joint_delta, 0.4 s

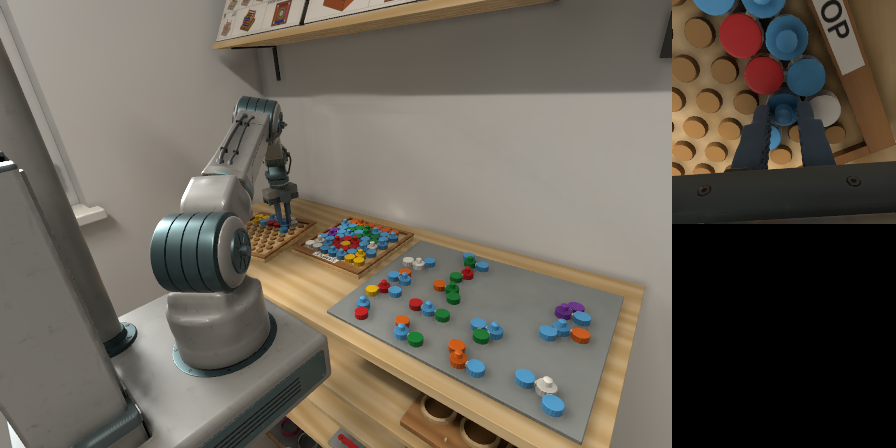R joints -37 65 15 59 -15 59 -28, 543 470 47, -1 1 -100, 98 -18 -1, 21. Torso joints 541. Base. Camera -123 -471 524, 63 66 -41, 69 -72 -9

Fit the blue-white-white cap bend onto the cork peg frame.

R557417504629501455473512 B500500500
